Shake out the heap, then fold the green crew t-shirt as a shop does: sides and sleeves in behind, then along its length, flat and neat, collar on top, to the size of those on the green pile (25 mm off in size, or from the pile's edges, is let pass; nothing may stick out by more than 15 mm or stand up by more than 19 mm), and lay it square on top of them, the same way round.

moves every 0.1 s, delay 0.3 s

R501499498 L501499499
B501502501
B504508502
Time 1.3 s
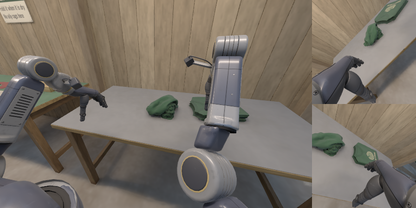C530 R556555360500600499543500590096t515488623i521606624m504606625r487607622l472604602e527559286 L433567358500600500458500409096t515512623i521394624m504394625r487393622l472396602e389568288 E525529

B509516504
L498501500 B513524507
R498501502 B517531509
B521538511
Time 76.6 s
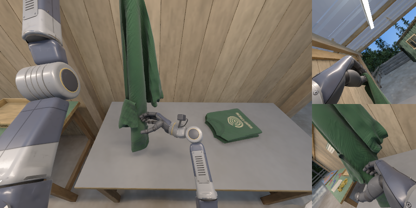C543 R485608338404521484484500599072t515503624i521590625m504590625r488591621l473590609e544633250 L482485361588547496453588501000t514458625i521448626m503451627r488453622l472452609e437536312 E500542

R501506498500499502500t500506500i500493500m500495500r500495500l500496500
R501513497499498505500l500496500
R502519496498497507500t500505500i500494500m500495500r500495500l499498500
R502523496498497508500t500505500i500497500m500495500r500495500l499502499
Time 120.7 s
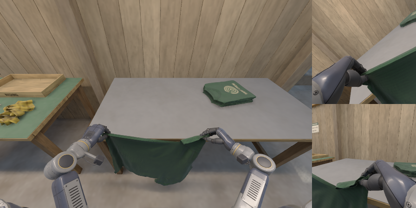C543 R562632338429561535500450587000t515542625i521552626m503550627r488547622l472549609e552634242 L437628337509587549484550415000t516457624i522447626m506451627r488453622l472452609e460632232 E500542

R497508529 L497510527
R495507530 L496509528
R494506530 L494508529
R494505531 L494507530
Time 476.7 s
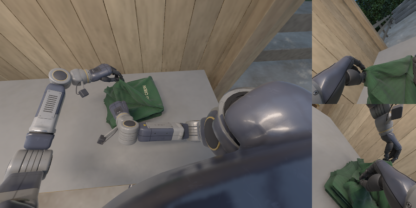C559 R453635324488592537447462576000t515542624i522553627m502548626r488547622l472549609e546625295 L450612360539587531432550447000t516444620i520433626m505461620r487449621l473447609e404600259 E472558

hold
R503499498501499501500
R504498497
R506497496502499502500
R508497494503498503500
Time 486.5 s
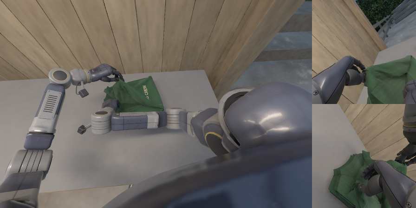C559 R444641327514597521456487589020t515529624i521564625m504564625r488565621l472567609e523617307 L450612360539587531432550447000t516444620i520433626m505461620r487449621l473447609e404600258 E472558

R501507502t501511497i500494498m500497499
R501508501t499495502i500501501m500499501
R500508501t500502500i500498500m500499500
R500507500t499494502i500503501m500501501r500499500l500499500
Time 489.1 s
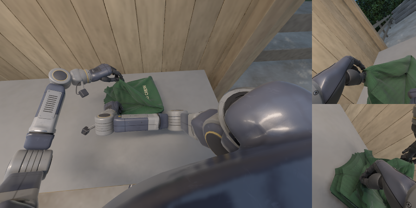C559 R444647328513597522456486589000t514548624i522552626m504546625r487547622l472549609e525618305 L450612360539587531432550447000t516444620i520433626m505461620r487449621l473447609e404600258 E472558

hold
R502497499501499501500
R503494498502498502500
R505491498503498503500
R506488497504497504500
R506487496505496505500
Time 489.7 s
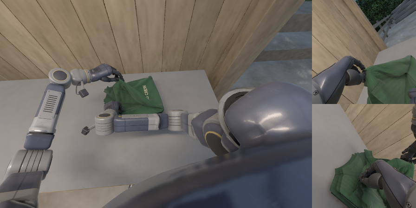C559 R444646328512597522456485588000t515548624i523552626m506546625r487547622l472549609e526618305 L450612360539587531432550447000t516444620i520433626m505461620r487449621l473447609e404600258 E472558

R507488495506496506500
R508488495506496506500
R508488495506495506500e518505491
R508490495506495506500t500495500i498498499m498504500r500504500l500504500
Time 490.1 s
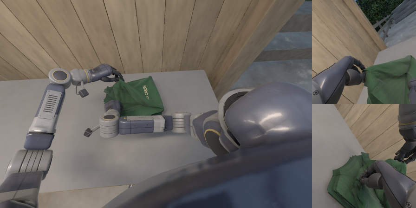C559 R446642328505596528453478585000t515548624i523552626m506546625r487547622l472549609e531620303 L450612360539587531432550447000t516444620i520433626m505461620r487449621l473447609e404600258 E472558

R508491494506496505500
R509491494506496505500
R509492494506496506500t501515493i499488495m500499499
R509494494505496505500t502517492i499487495e521505479
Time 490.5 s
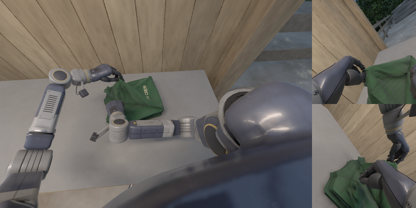C559 R449637326494593537449465579000t515547624i522553626m505546625r487548622l472549609e539623298 L450612360539587531432550447000t516444620i520433626m505461620r487449621l473447609e404600258 E472558

R507495494504496504500t501510496i499492497m499500500e517502487
R505496496503497504500t500500499i499496499m499502502e513499498
R504498497502499503500t500498500i499497499m499503501e509498506
Rt500499500i500497499e505498506
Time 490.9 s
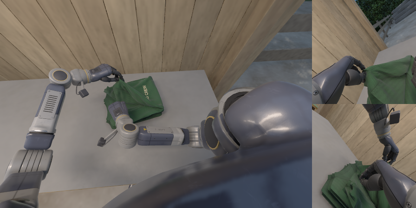C559 R452633324484588544448455572000t515547623i522553626m504548624r487551622l472552609e548626288 L450612360539587531432550447000t516444620i520433626m505461620r487449621l473447609e404600259 E472558

R502500499501500500500i500497499
hold
Rt500501499
hold
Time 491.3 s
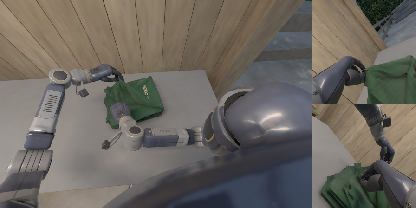C559 R453632323479586546448450569000t515545623i522553626m503549624r487551622l472552609e552626289 L450612360539587531432550447000t516444620i520433626m505461620r487449621l473447609e404600259 E472558

hold
R499501500499500499500m501500500
R497502502498501498500m501499500
R495502504497502498500
R495505505496503496500
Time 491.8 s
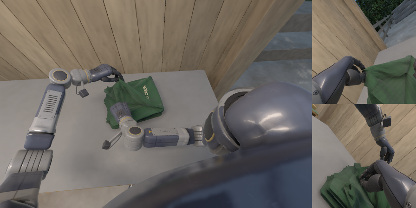C559 R453632323480586547448450569000t514544622i522552626m503550625r487551622l472552609e552626289 L450612360539587531432550447000t516444620i520433626m505461620r487449621l473447609e404600259 E472558

R496510505496503494500
R495509505495503495500e484497522
R494508507495504495500e482494526
R494508505495504495500
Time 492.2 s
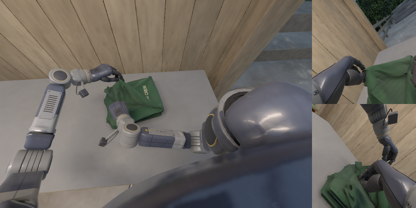C559 R451634325485589543448456573000t514544623i522552626m504550625r487551622l472552609e547628283 L450612360539587531432550447000t516444620i520433626m505461620r487449621l473447609e404600259 E472558

R495508505495504495500
R495509504494504495500
R496510503494504495500
R497511503494504496500
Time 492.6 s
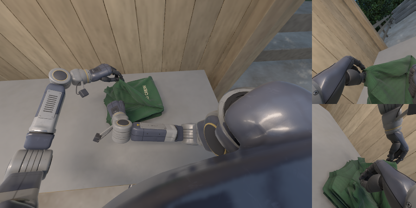C559 R449639327495593537449466579000t514544623i522552626m504550625r487551622l472552609e540625293 L450612360539587531432550447000t516444620i520433626m505461620r487449621l473447609e404600258 E472558

R498512502496503497500
R499513501497502498500
R500512500t502517495i498487495m501492498r500496500l500496500
R501509499t504531487i497480491m501488496
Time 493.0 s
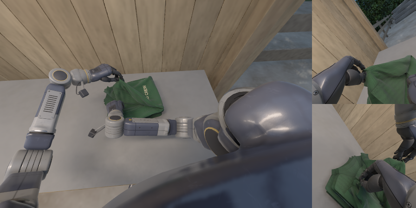C559 R447643329504596528452477584000t514544623i522552626m504550625r487551622l472552609e534623299 L450612360539587531432550447000t516444620i520433626m505461620r487449621l473447609e404600258 E472558

R501505499t505537482i496477489m501487494
hold
Ri497477488
Rt506533481i496476488
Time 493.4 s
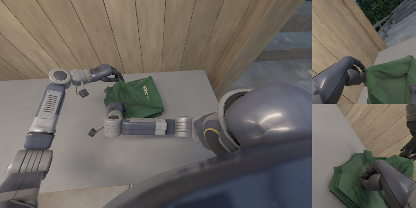C559 R447649329506597525453480586000t514547623i522550626m503548626r487548622l472550609e533623298 L450612360539587531432550447000t516444620i520433626m505461620r487449621l473447609e404600258 E472558

Ri496477488
hold
hold
R501500499
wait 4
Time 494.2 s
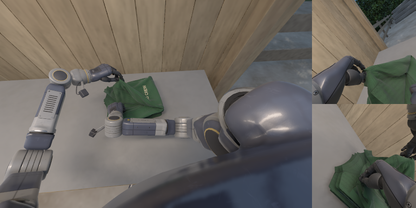C559 R447649329506596526453480586000t514550623i523550625m505549627r487547622l472549609e533623298 L450612360539587531432550447000t516444620i520433626m505461620r487449621l473447609e404600258 E472558

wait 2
R500500500
R500501501
R499501502
R498500503
R497499503
R497500504
R497500505
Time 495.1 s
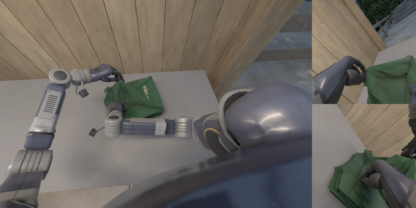C559 R446650330506596526453480586000t514550623i523550625m505549627r487547622l472549609e533623299 L450612360539587531432550447000t516444620i520433626m505461620r487449621l473447609e404600259 E472558

R497500505
R497500504
R498501504
R498501504
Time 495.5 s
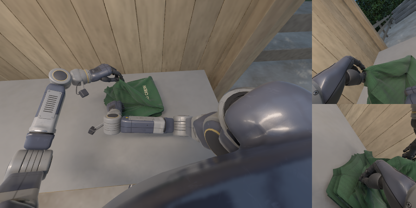C559 R445650332506596526453480586000t514550623i523550625m505549627r487547622l472549609e532622300 L450612360539587531432550447000t516444620i520433626m505461620r487449621l473447609e404600258 E472558

R497500504
R497500504
R499501503
R500501501
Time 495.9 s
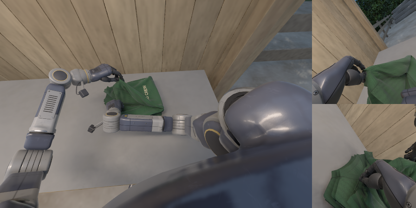C559 R443650334506596526453480586000t514550623i523550625m505549627r487547622l472549609e531621301 L450612360539587531432550447000t516444620i520433626m505461620r487449621l473447609e404600258 E472558

hold
hold
hold
hold
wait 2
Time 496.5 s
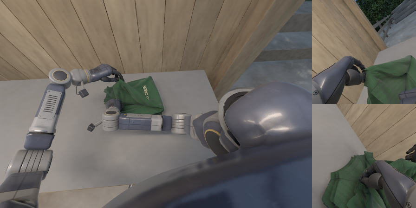C559 R442651335506596526453480586000t514550623i523550625m505549626r487547622l472549609e530621302 L450612360539587531432550447000t516444620i520433626m505461620r487449621l473447609e404600258 E472558

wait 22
R501488499501499500500t506531482i496479489l500501500
R503477496503498502500t504518491i497488495m500495496r500506500l499506501
R510473486507496505500t502494499i499504499m499505497r500513500l499512501
R518475475510494508500t502483501i500515501m499514499r499516501l500518501
R520480474510493509500t502481501i499513499m499512500r501510500l501511500
R519487478509494508500t500481502i500510499m500509500r500508500l501506499e533515450
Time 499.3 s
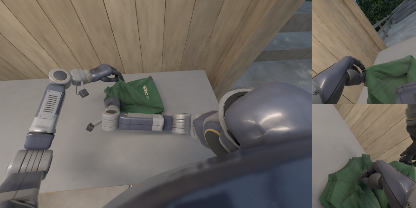C559 R443644334503596529451476584000t514550623i522552626m505550626r487550622l471552610e531621302 L450612360539587531432550447000t516444620i520433626m505461620r487449621l473447609e404600258 E472558

R513488482508495509500t499490501i499504499m500506500l501503499e524512432
R509491487506496507500e514506420
R510497490505497504500e510497428
R510502492504497502500l500501500
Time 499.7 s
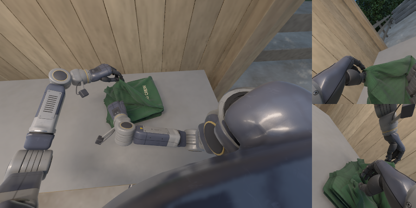C559 R450636325488590542448458574019t515530624i522565625m504563625r487565622l472566610e543627285 L450612360539587531432550447000t516444620i520433626m505461620r487449621l473447609e404600259 E472558

R506501496
R502500499501500501500
hold
hold
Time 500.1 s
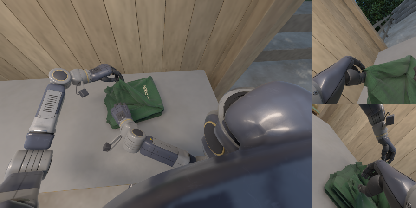C559 R453635321480586546447451569024t515527624i521566625m504567625r487567622l472569609e549627256 L450612360539587531432550447000t516444620i520433626m505461620r487449621l473447609e404600259 E472558

hold
R497499501497502499500t500502500r500499500l500499500
R494501504495504496500t501507499i500498500m500499500
R493504508494506494500t500503499i501500500
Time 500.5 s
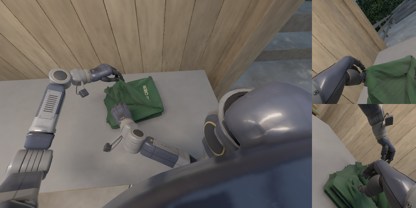C559 R453635321480586547448450569024t515527624i521566625m504567625r487567622l472569609e549627254 L450612360539587531432550447000t516444620i520433626m505461620r487449621l473447609e404600259 E472558

R493506510493507493500t500499500i500499500
R492505510491508492500
R490505509490509492500
R489506509490510492500
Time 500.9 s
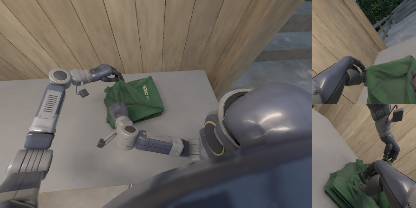C559 R451636324488590542450458576019t515531624i521565625m504566625r487566622l472568609e546629274 L450612360539587531432550447000t516444620i520433626m505461620r487449621l473447609e404600259 E472558

R489508510489510493500
R491508509490509494500
R494507507492507496500
R496505504495505498500
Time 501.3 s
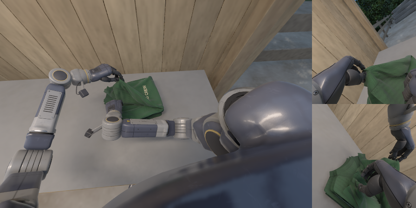C559 R447640328505596528458476588021t515529624i521565625m504566625r487566622l472568609e532623297 L450612360539587531432550447000t516444620i520433626m505461620r487449621l473447609e404600258 E472558

hold
R501500500
R502499500500500500500
hold
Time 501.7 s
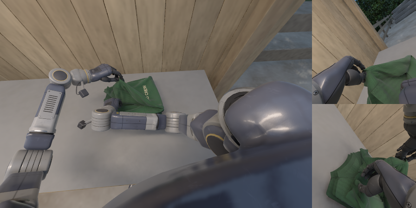C559 R445642330512598517466488593022t515529624i521565625m504566625r487566622l472568609e523619302 L450612360539587531432550447000t516444620i520433626m505461620r487449621l473447609e404600258 E472558

hold
R501502500
R502505501
R502507501
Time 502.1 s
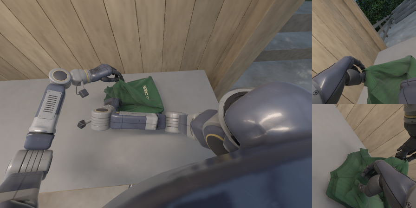C559 R445642330512598517466488593022t515529624i521565625m504566625r487566622l472568609e523619303 L450612360539587531432550447000t516444620i520433626m505461620r487449621l473447609e404600258 E472558

R502508501
R502509500500500500500
R502509500
R502507500
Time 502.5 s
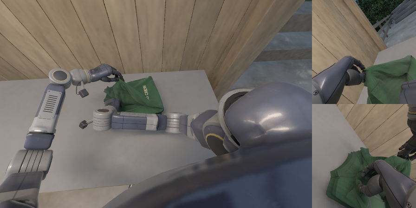C559 R445645331512598517466488593022t515529624i521565625m504566625r487566622l472568609e524619302 L450612360539587531432550447000t516444620i520433626m505461620r487449621l473447609e404600258 E472558

R501505499
R501503499
hold
hold
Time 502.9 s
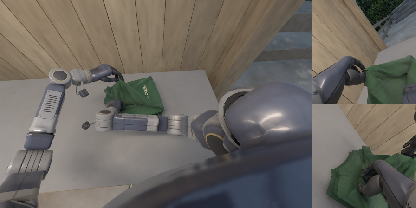C559 R446649331513598517466488593022t515529624i521565625m504566625r487566622l472568609e525620301 L450612360539587531432550447000t516444620i520433626m505461620r487449621l473447609e404600258 E472558

Rt500499500
hold
Rt500503500i500497500m500496500r500495500l500495500
Rt500504500i500496500m500495500r500494500
Rt500504500i500496500m500495500r500494499l500494500
Rt500504500i500496500m500495500r500494499l500494500
Rt500504500i500496500m500495500r500494500l500494500
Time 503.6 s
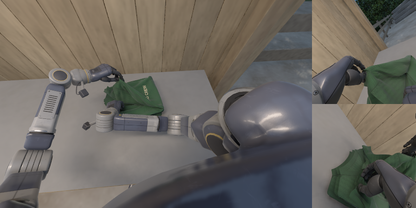C559 R446649331513598517466488593021t515529624i521564625m504565625r487564622l472567609e525620301 L450612360539587531432550447000t516444620i520433626m505461620r487449621l473447609e404600258 E472558

Rt500504500i500495500m500495500l501494500
Rt500504500i500495500m500495500r500495500l501494500
Rt500505500i500495500m500495500r500494500l500494500
Rt500505500i500495500m500495500r500494500l500494500
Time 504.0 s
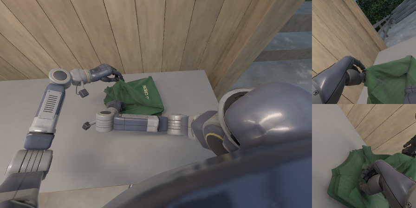C559 R446649331513598517466488593010t515534624i521559625m504558625r487556622l472558609e525620301 L450612360539587531432550447000t516444620i520433626m505461620r487449621l473447609e404600258 E472558

Rt500505500i500495500m500494500
Rt500507500i500494499m500494500
R501499500t500508499i500493498m500495499
Rt501512496i500493498m500496498
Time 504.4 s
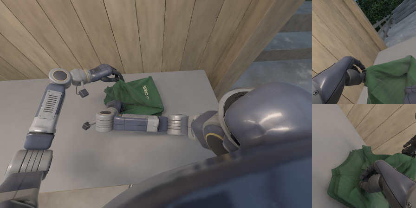C559 R446649331513598517466488593001t515537625i521554626m504552626r487549622l472551610e525620301 L450612360539587531432550447000t516444620i520433626m505461620r487449621l473447609e404600258 E472558

Rt502528489i498485494m501491495r500499500
Rt504540480i497479490m502488493
Rt505543477i498477489m502487493
hold
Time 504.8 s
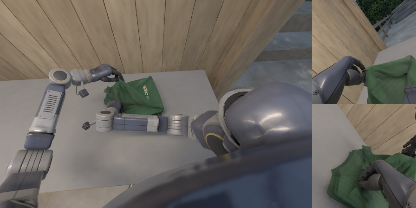C559 R446649331513598517466488593000t515537626i522551626m503550627r487548622l472549610e525620301 L450612360539587531432550447000t516444620i520433626m505461620r487449621l473447609e404600258 E472558

hold
hold
hold
R501496498501499501500
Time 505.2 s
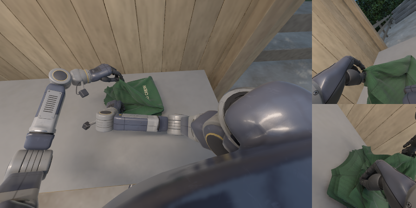C559 R446649331513598517466488593000t514543625i521549625m503549626r487547622l472549610e525620301 L450612360539587531432550447000t516444620i520433626m505461620r487449621l473447609e404600258 E472558

R502492497503498502500
R503489496505497503500
R504487495506495504500
R505487494507494505500
R505489494507494505500
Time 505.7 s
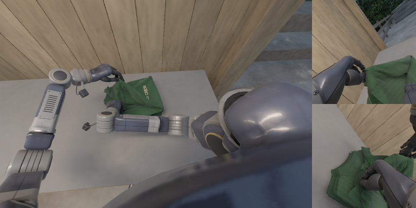C559 R446647331510597520464485592000t514542625i521549625m503549626r487547622l472549610e526621300 L450612360539587531432550447000t516444620i520433626m505461620r487449621l473447609e404600258 E472558

R505490494507494505500
R506491494507494505500
R506493493507495504500
R506495494507495504500
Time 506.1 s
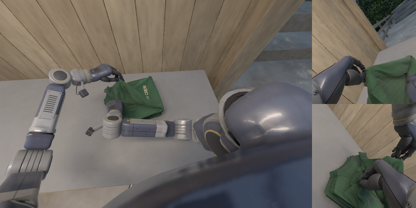C559 R447642329501595530458473587000t514542625i521549625m503549626r487547622l472549610e532624296 L450612360539587531432550447000t516444620i520433626m505461620r487449621l473447609e404600258 E472558

R505497495505496504500
R504498496503497502500
R502499498502498501500
hold
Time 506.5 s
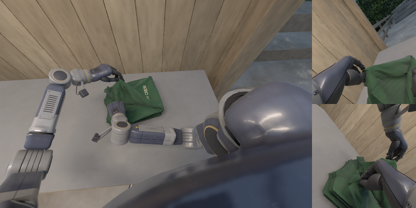C559 R449639327492592539453462580000t514542625i521548625m503549626r487547622l472549610e540627288 L450612360539587531432550447000t516444620i520433626m505461620r487449621l473447609e404600259 E472558

hold
hold
hold
R503498498
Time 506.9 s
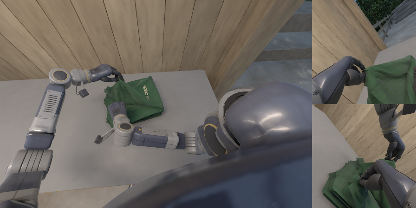C559 R449639326490591541451460578000t514542625i521548625m503549626r487547622l472549610e543628283 L450612360539587531432550447000t516444620i520433626m505461620r487449621l473447609e404600259 E472558

R504497496501499501500
R506496494502498502500
R508495493502498502500
R509494493502498503500
R509494493503497503500e506498450
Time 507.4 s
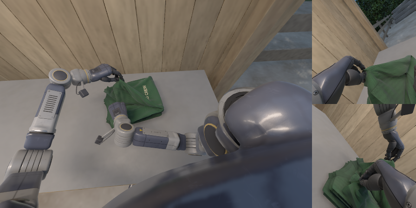C559 R450638325489590541451459577000t514542625i521548625m503549626r487547622l472549610e544628280 L450612360539587531432550447000t516444620i520433626m505461620r487449621l473447609e404600258 E472558

R509493492503497503500e504495448
R510492492503497503500e503492453
R510493492503498502500e505490462
R510494492502498502500
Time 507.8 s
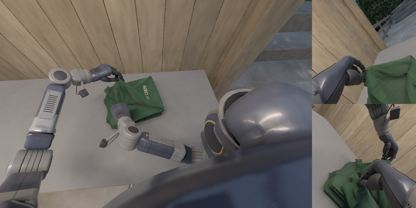C559 R453636323485589544450455574000t514542625i521548625m503549626r487547622l472549610e547629263 L450612360539587531432550447000t516444620i520433626m505461620r487449621l473447609e404600259 E472558

R509495493502497503500
R509495493502497502500
R507496494502498501500
R505497496502499501500
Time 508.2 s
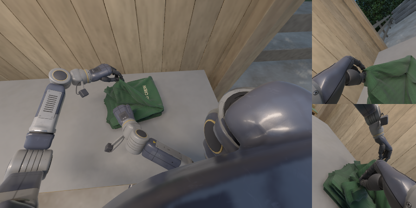C559 R457633320480587546449451570000t514542625i521548625m503549626r487547622l472549610e550625245 L450612360539587531432550447000t516444620i520433626m505461620r487449621l473447609e404600259 E472558

hold
hold
hold
hold
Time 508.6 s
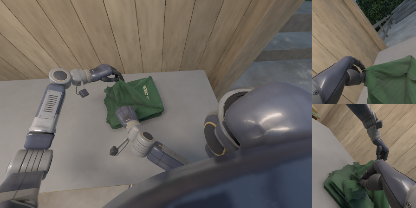C559 R460631317476585548447448567000t514542625i521548625m503549626r487547622l472549610e553621239 L450612360539587531432550447000t516444620i520433626m505461620r487449621l473447609e404600259 E472558

hold
R501499499
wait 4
R499501500
R497502502499501500500
R495504504498502499500
R494506505498503499500
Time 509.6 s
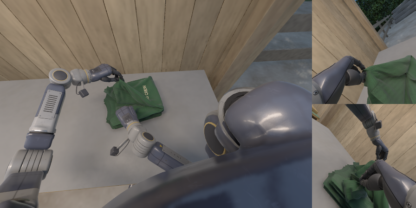C559 R460631317476585548448447567000t514542625i521548625m503549626r487547622l472549610e553621239 L450612360539587531432550447000t516444620i520433626m505461620r487449621l473447609e404600259 E472558

R493506506498503499500
R492507506498503498500
R491507507498503498500
R491505508498503498500
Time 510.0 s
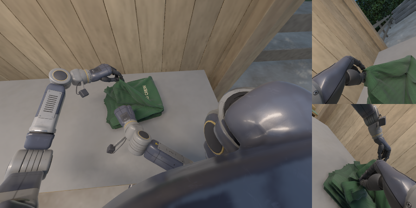C559 R457633319479586546449450570000t514542625i521548625m503549626r487547622l472549610e550624243 L450612360539587531432550447000t516444620i520433626m505461620r487449621l473447609e404600259 E472558

R491505509498503498500
R492506509498502498500
R493506509499502498500e496499567
R492504509499502498500e490495553
